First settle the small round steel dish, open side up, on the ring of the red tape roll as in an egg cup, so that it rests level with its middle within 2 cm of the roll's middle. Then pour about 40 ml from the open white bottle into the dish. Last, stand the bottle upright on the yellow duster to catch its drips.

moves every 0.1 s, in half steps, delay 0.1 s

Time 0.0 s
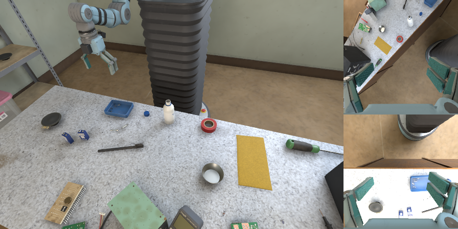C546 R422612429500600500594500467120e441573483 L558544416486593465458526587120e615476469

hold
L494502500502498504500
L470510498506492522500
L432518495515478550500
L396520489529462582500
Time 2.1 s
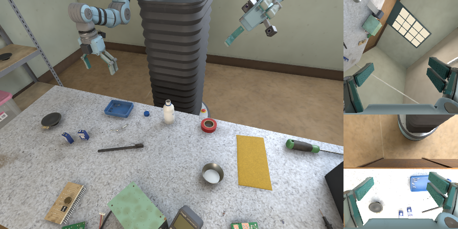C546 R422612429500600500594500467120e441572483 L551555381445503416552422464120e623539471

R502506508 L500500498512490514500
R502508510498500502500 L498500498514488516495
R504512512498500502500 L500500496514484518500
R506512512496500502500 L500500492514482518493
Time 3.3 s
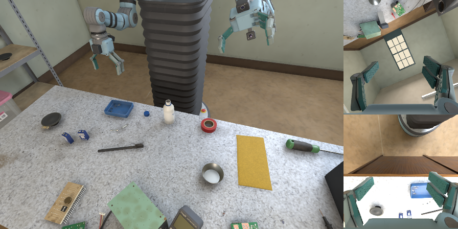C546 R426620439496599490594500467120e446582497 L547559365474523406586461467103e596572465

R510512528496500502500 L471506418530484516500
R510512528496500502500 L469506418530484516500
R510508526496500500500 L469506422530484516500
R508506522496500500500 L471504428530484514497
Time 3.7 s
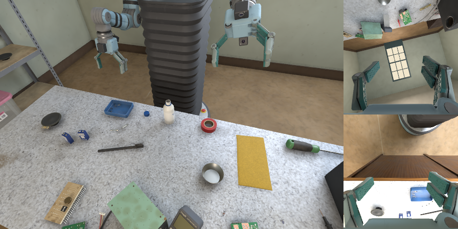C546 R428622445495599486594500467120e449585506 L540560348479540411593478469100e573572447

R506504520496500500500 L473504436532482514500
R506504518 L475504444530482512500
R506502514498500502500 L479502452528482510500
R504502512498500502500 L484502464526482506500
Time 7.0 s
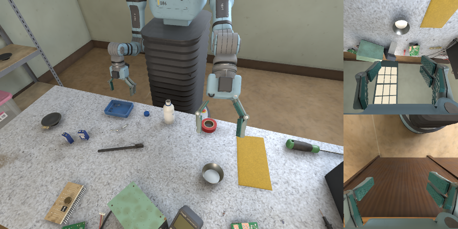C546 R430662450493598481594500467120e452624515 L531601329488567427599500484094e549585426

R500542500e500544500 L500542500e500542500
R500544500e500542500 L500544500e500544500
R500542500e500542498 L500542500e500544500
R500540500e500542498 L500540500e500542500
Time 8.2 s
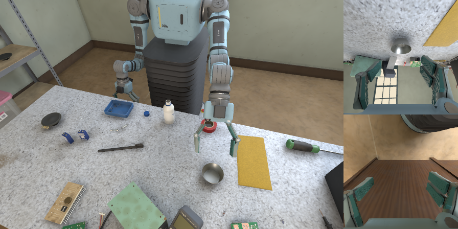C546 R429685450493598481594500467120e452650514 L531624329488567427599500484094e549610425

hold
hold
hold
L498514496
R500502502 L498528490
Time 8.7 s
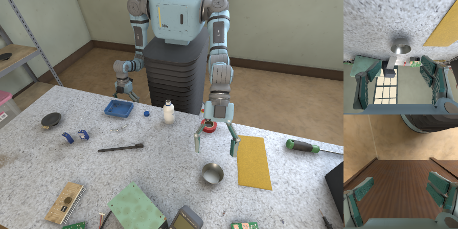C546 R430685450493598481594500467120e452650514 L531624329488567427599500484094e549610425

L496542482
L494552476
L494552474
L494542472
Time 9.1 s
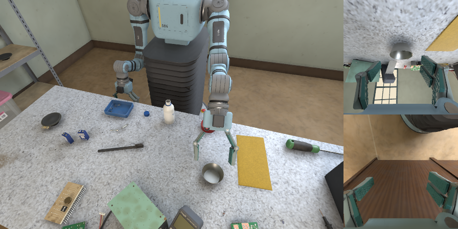C546 R430685451493598481594500467120e452650514 L530632325488567427599500484094e548608425

L496530474
L496518482
L496510492
hold
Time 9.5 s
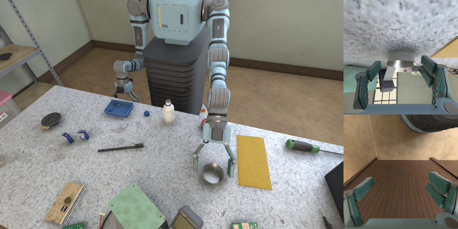C546 R429685451493598481594500467120e452650514 L530639320488567427599500484094e546600422

hold
L500500500500498498500
L500500500500498498465
L500500500500500500500
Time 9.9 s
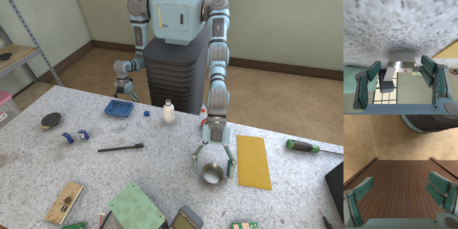C546 R430685451493598481594500467120e452650514 L529640320489567427599500485094e546599421

L500500500
hold
hold
hold
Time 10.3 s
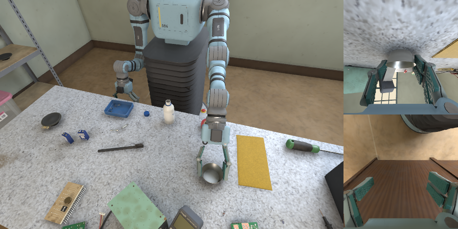C546 R429685451493598481594500467120e452650514 L529640320489567427599500485065e546599421

L500500500500500500494
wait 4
L506486500
L512468502
L520442504
L526424508
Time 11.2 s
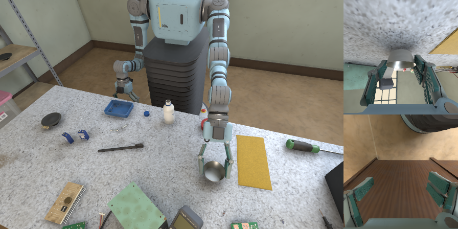C546 R429686450494598481594500467120e452650514 L531635320489567427599500485065e547600422

L532416522500504500500
L534422542500508500500
L527450570500512500500
L517480588502516502500
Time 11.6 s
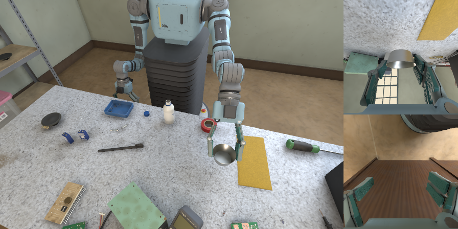C546 R429686451494598481594500467120e452650514 L537619327487566426598499482065e552605423

L513500600502518500500
L511508602504520500500
L509510602504520500500
L507512600504522500500
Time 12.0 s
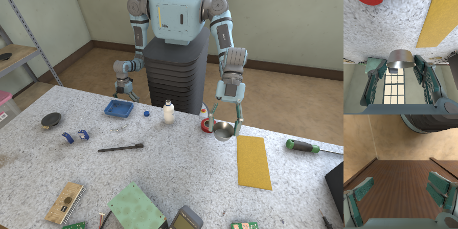C546 R429686451494598481594500467120e452650514 L540618348478566428596499471065e564619431

L501520596504520500500
L495528588504518500500
L481544568
L470554542504508500500
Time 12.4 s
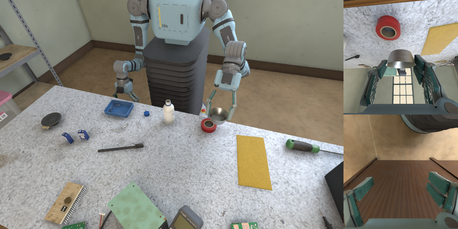C546 R430685451494598481594500467120e452650514 L540622368470566431591498460065e579627441

L470552522504504500500
L480544512
L492534506
L498524504
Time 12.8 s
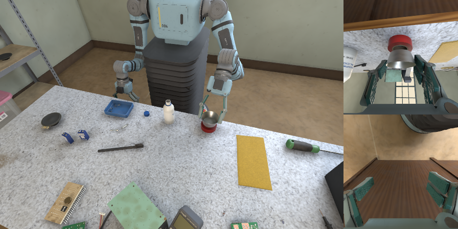C546 R429686451494598481594500467120e452650514 L535633372469567433591499458065e576634448

hold
L500504500
hold
hold
L500502500500500500523
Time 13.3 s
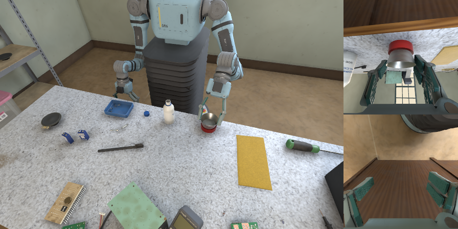C546 R429685451493598481594500467120e452650514 L535635372469567433591499458065e576635450

hold
hold
L500498500
L500496502
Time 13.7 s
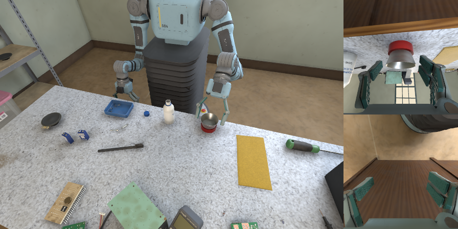C546 R430686451493598481594500467120e452650514 L535635372469567433591499458088e576636450

L504484510500502502500
L510470520
L514448536496504502500
L508436546494506502497
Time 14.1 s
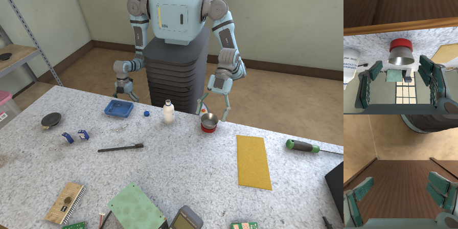C546 R429686451494598481594500467120e452650514 L536631375468566433590500457088e579634450

L473448552492512504500
L431476547492516508496
L404500539490518508500
L392512533490516508497
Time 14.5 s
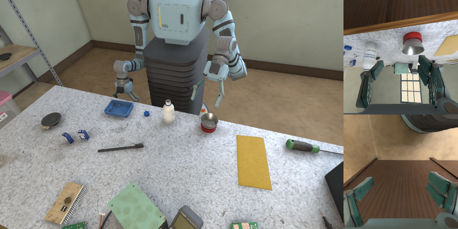C546 R430685451493598481594500467120e452650514 L528622385460560431586500450083e580634450

L398516529490516508500
L408516529490516508500
L436512525490514506500
L462508520492510506500
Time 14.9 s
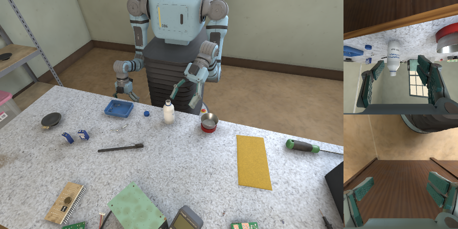C546 R429686451493598481594500467120e452650514 L508626391449553432580500440080e552644460

L484506510
L496502504
L500500500500502502500
hold
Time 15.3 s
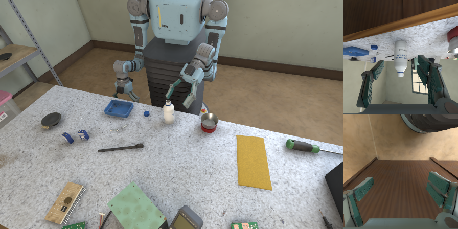C546 R430686451493598481594500467120e452650514 L504627393446550432578500438080e547646465

hold
L494506492500500500497
L484514484500500500493
L474522472
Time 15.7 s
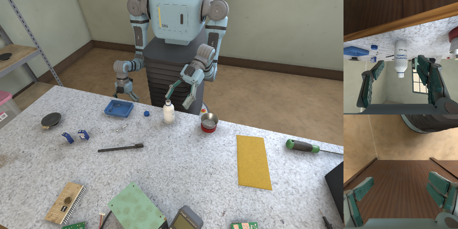C546 R430685451493598481594500467120e452650514 L504627391445550433578500437076e548646465

L470526466
L470528464
L474524470
L478518476
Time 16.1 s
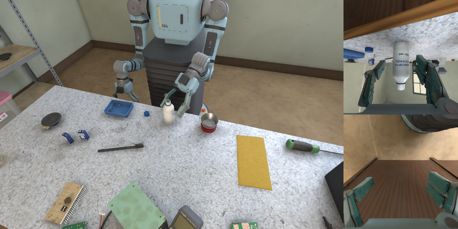C546 R429686451493598481594500467120e452650514 L498633384445550433578500437073e543645465

L484512482
L492508490
hold
hold
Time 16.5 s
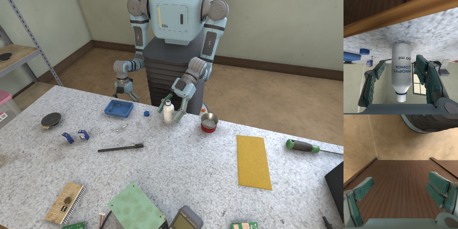C546 R429686451493598481594500467120e452650514 L495636381445550433578500437073e540644464

L500498500
L498498500500500498460
L498500500500500498460
L500500500500500500460
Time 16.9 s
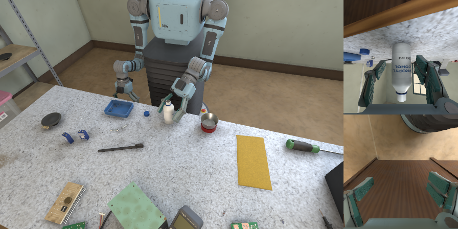C546 R429686451493598481594500467120e452650514 L495635381446550433578500437070e540644464

L502500500500500500468
hold
L500500500
hold
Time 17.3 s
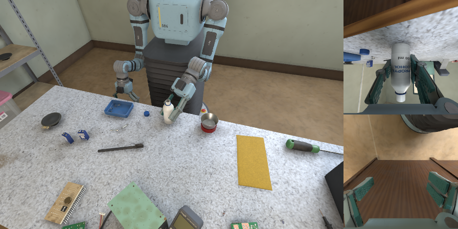C546 R429686451493598481594500467120e452650514 L495635381446550433578500437040e540644464

hold
L504484504
L508464508
L516440512498500500500
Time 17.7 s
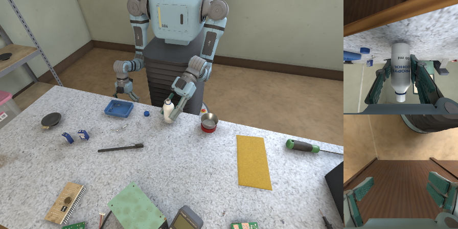C546 R429686451493598481594500467120e452650514 L495633382446550433578500437040e540644464

L526426514496500496500
L548428505492498488500
L568440491486498480500
L580464479480498474500
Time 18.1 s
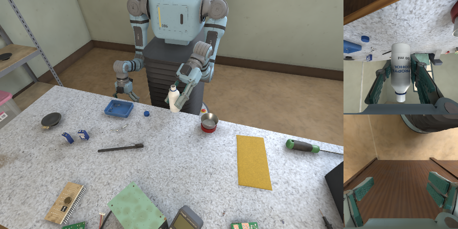C546 R429686451494598481594500467120e452650514 L503620383449550430578493438040e541641457

L588482471476496470500
L588494467476494470500
L588496467476494470500
L584496469476496470500
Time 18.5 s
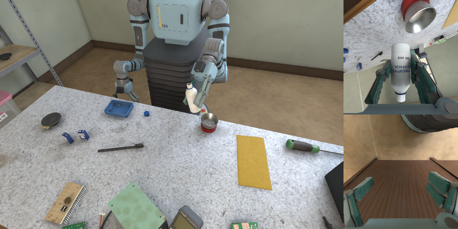C546 R430686451494598481594500467120e452650515 L520616378461548422575468443040e558639450

L584496469476496470500
L586496469476494470500
L586498469476494470500
L582500471476494470500
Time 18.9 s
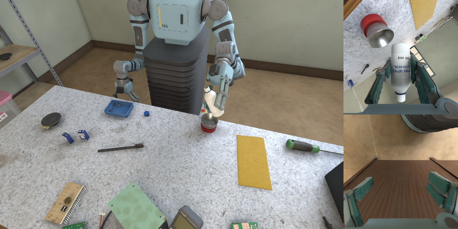C546 R430686451494598481594500467120e452650515 L538615371473542413567444452040e579635451

L576502473476494468500
L558512477478492468500
L538524480480488470500
L520538486480486470500
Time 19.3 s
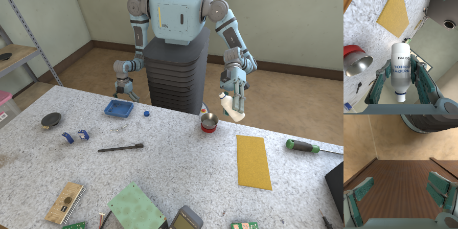C546 R430685451493598481594500467120e452650515 L552617365484533407553423464040e593631456

L506546490480486470500
L496548494482486470500
L490548496484486472500
L488540500488488480500
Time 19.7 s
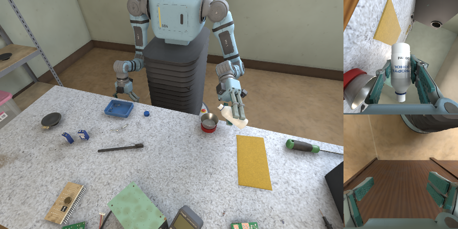C546 R430685451493598481594500467120e452650514 L553626363499522402538410479040e582641464

L490526500492492486500
L494514502
hold
hold
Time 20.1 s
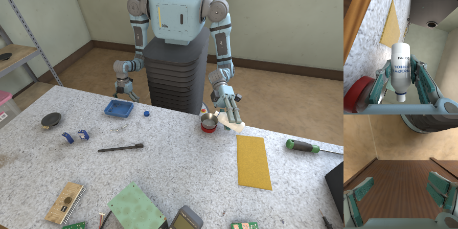C546 R429686451493598481594500467120e452650514 L551631363505517402531406486040e572646469

hold
R500500500
hold
hold
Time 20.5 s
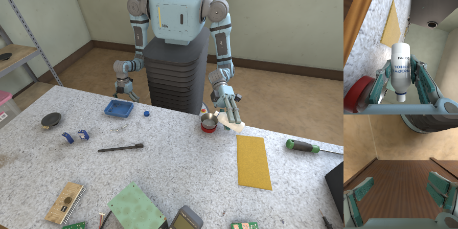C546 R430686451493598481594500467120e452650514 L551631363505517402531406485040e572646469

hold
hold
hold
L502498500496500492500
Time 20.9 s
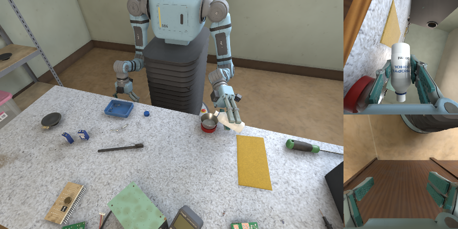C546 R430686450493598481594500467120e452650514 L551631363505517402531406485040e572646469

L502498500492500484500
L502498500490500478500
L500496500488500476500
L500496500490500482500
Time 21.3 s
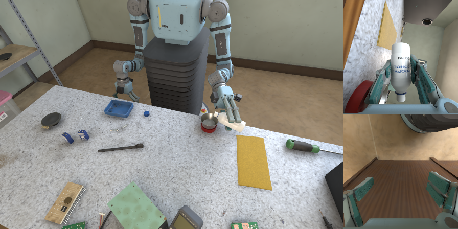C546 R430686450493598481594500467120e452650514 L552630363507511401519402491040e571647470

L500498500492500486500
L500496500494500490500
L500496500496500492500
L500496502496500494500
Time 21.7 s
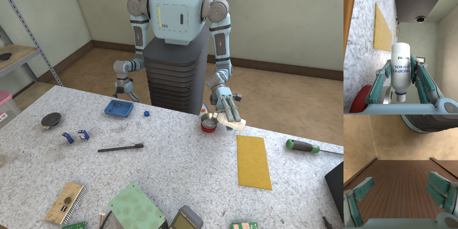C546 R430686450493598481594500467120e452650514 L552630363508505400510401496040e570647472

L500496502496500494500
L500496500496500494500
L498496500496500494500
L500496500496500492500
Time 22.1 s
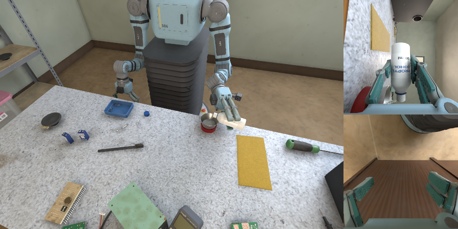C546 R430686450493598481594500467120e452650514 L552629363508502400505400498040e570647472

L500496500498500492500
L500496500498500494500
L498496502496500494500
hold
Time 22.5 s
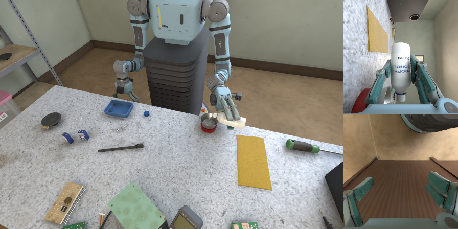C546 R430686450493598481594500467120e452650514 L552628363508500400500400500040e570648472

hold
hold
hold
hold
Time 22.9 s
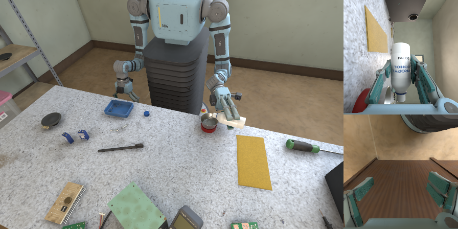C546 R430686450493598481594500467120e452650514 L552628363508499400499400501040e569648473

hold
hold
hold
hold
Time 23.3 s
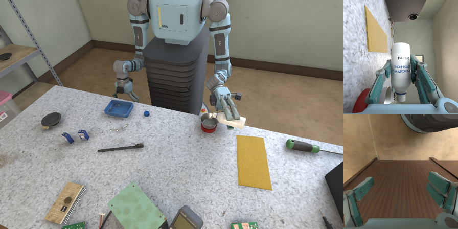C546 R430686450493598481594500467120e452650514 L552628363508499400499400501040e569648473

hold
L500498500498500498500
L500496500498500496500
L500498500498500494500
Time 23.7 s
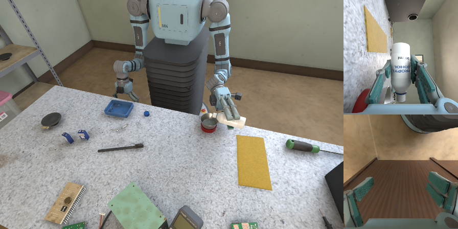C546 R430686450493598481594500467120e452650514 L552628363508498400498400502040e569648473

L500498500498500494500
hold
hold
hold
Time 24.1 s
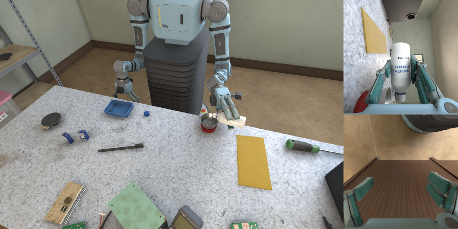C546 R430686450493598481594500467120e452650514 L552628363508497400495400503040e569648473

hold
hold
hold
hold
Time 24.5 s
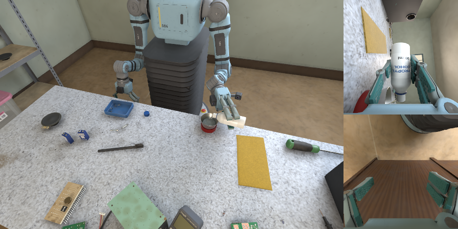C546 R430686450493598481594500467120e452650514 L552628363508497400495400503040e569648473

hold
hold
hold
L500498502498500498500
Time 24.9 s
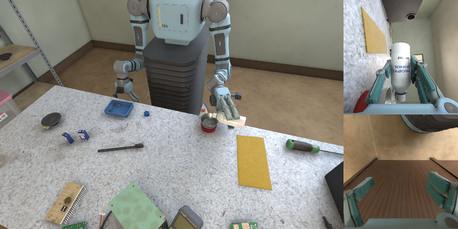C546 R430686450493598481594500467120e452650514 L552628363508497400495400503040e569648473

L500496502498500496500
L498496500498500494500
L498496500498500494500
L500496500496500496500
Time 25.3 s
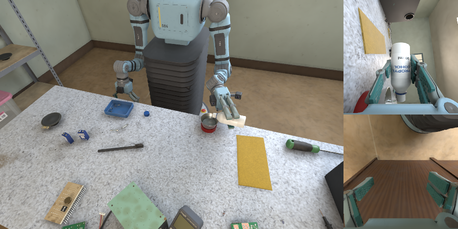C546 R430686450493598481594500467120e452650514 L551627363508495400491400504040e569648473

L500494502496500496500
L500494502498500496500
L498496500498500496500
hold
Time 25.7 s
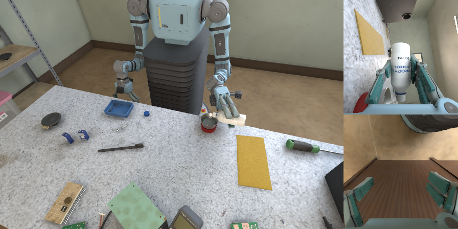C546 R430686450493598481594500467120e452650514 L551626363507493400488401506040e569648473

L500498500
hold
hold
L500506500502500504500
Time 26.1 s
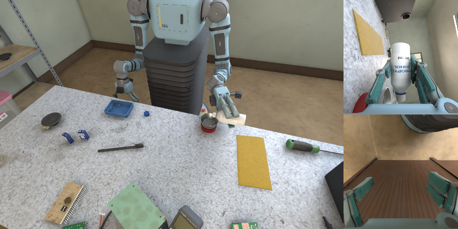C546 R430686450493598481594500467120e452650514 L551626363507493401488401507040e569648473

L502510500506500512500
L502512500510500520500
L502512500514500524500
L502512498516498528500
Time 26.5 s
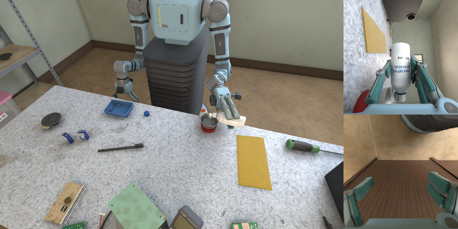C546 R430686450493598481594500467120e452650514 L552628363508498400498400502040e570648473

L502512498516500532500
L500510500516500534500
L498506502516500532500
L498502502512500524500
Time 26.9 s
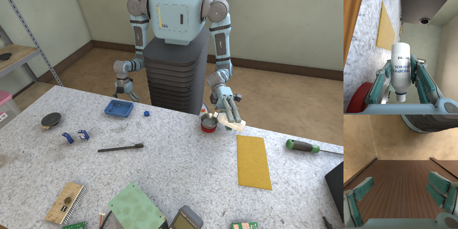C546 R430686450493598481594500467120e452650514 L552631363507511401521403491040e571647471

L498500500508500516500
L500500500504500508500
L500500500
hold
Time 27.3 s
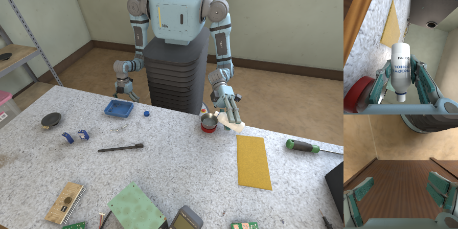C546 R430686450493598481594500467120e452650514 L552631363506517402531406486040e571646469

hold
hold
L504496498502498506500
L510492494502496514500
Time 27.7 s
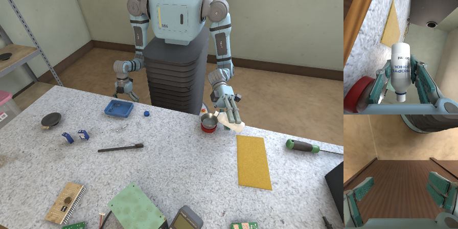C546 R430686450493598481594500467120e452650514 L552631363506517402531406486040e571646469

L514486490504492522500
L518484486506490526500
L520484482508488530500
L520486480508486534500
